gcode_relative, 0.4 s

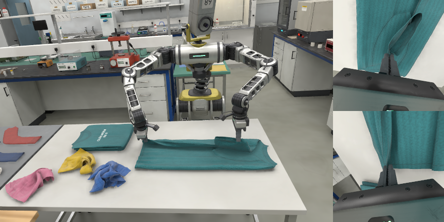R 435 -319 853, -40 -1 -92, 92 0 -40, 2. L 526 177 905, 0 1 -100, -100 -1 0, 3. Base. Camera 1586 -22 1571, -90 -13 -42, -10 99 -8

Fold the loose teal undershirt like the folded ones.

T1 G91 G1 X0.8 Y0.5 Z-1.6 A0.3 B0.3 C0.0 S0.0
T2 G91 G1 X2.5 Y0.6 Z-4.6 A0.0 B0.0 C0.0 S0.0
